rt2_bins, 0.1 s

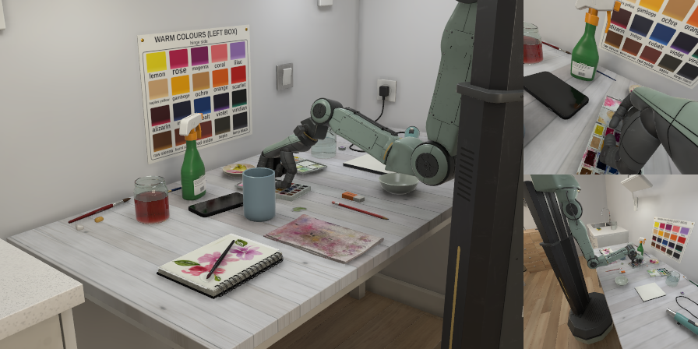R 486 327 13, -15 23 -96, 82 58 1, 5, tips 22 38 129, 24 71 131, 8 53 80, -13 51 71. Base. Camera -1018 731 557, 92 -23 -31, -25 -97 -2

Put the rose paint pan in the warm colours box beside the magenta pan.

0 128 128 128 128 128 128 249 128 127 129 128 129 129 128 128 128 128 128 128 128 128 128
